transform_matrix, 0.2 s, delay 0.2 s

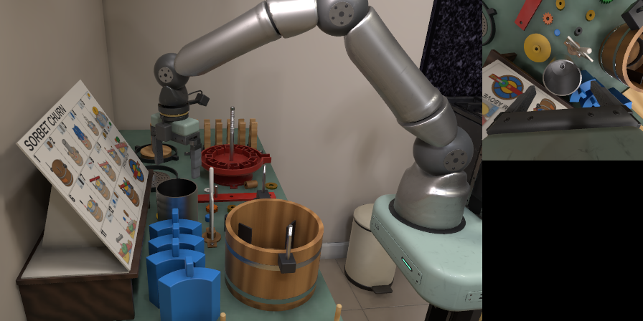R 609 -146 219, -1 0 -100, -71 71 1, 110. Base. Camera 596 734 632, -14 -90 -41, -99 14 3
matrix: -0.706 -0.708 -0.009 0.609 -0.708 0.706 -0.001 -0.146 0.007 0.006 -1.000 0.219; gripper: 0.110
base: 0.000 0.000 0.000

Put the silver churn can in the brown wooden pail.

matrix: -0.708 -0.706 -0.003 0.609 -0.706 0.708 0.000 -0.146 0.003 0.002 -1.000 0.209
